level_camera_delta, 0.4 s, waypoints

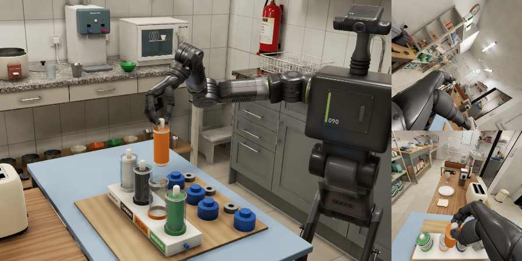R -83 433 1236, 12 90 -42, -96 -1 -28, 11, tips 14 34 124, 24 60 126, 5 60 125, -10 42 56, -22 42 51. L 496 374 957, -96 -16 22, 21 5 98, 96, tips 15 12 123, 21 -106 124, 4 -106 125, -13 -107 122, -28 -104 102. Base. Camera 1610, 1 35 94, 100 -4 0

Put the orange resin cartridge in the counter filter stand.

R494528476500490501489t503518494i498489496m500492496r500500500l501499500 L500500500500500500500 B500500500
